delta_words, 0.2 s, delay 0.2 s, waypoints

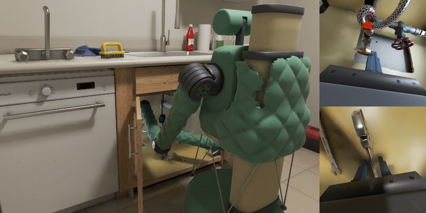R 44 892 1648, 6 100 -5, -74 1 -68, 34. L -185 673 1899, -34 78 53, -85 -2 -52, 0. Base. Camera 906, 0 28 96, 100 -1 0

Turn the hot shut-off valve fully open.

R up 1 tipaway 1 L right 9 down 1 near 14 tipnear 1 cw 1 B500500500
